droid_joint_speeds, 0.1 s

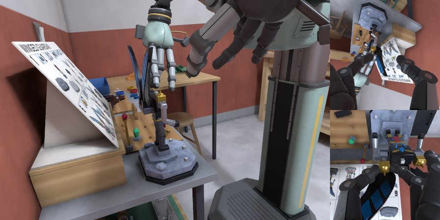R joints 113 -5 -107 81 -71 11 82, 567 110 235, 25 6 -97, -9 100 4, 16, tips 0 -19 144, 23 78 145, 0 15 146, -23 89 140. L joints 124 77 -115 96 -66 37 -36, 547 370 303, 26 -61 -75, 92 40 -1, 44, tips 0 32 145, 23 -103 129, 0 -30 147, -23 -102 129. Torso joints 747. Base. Camera 706 629 345, -29 -89 -34, -94 34 -8

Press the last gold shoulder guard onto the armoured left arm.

[-0.02, -0.01, 0.00, 0.02, -0.03, -0.07, 0.13, 1.00, 0.000, 0.000, 0.000, 0.000, 0.000, 0.000, 0.000, 0.000, 0.000, 0.000, 0.000, 0.000, 0.00, 0.00, 0.00, 0.00, 0.00, 0.00, 0.01, 0.65, 0.000, 0.000, 0.000, 0.000, 0.000, 0.000, 0.000, 0.000, 0.000, 0.000, 0.000, 0.000, 0.000, 0.000, 0.000, 0.00]
